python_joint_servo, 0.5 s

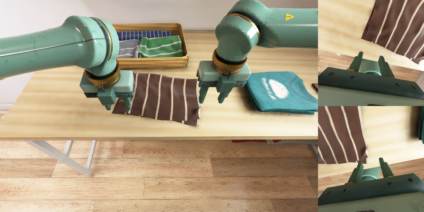R joints 113 39 -102 112 -116 98 -138, 479 -154 876, 0 0 -100, 0 -100 0, 47. L joints 95 35 -81 119 120 -118 123, 456 116 875, 8 0 -100, 1 -100 0, 46. Torso joints 213. Base. Head 0 54. Camera 195 0 1236, 58 0 -81, 0 -100 0
right.servo_j([1.973, 0.681, -1.784, 1.956, -2.018, 1.709, -2.411])
right.gripper.move(0.047)
left.servo_j([1.656, 0.610, -1.420, 2.077, 2.100, -2.068, 2.155])
left.gripper.move(0.046)
torso.move(0.213)
base.move(0.000, 0.000, 0.000)
head.move(0.000, 0.949)

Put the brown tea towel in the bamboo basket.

right.servo_j([1.973, 0.679, -1.784, 1.956, -2.018, 1.710, -2.410])
left.servo_j([1.655, 0.612, -1.419, 2.079, 2.099, -2.067, 2.154])
base.move(0.039, 0.002, 0.002)
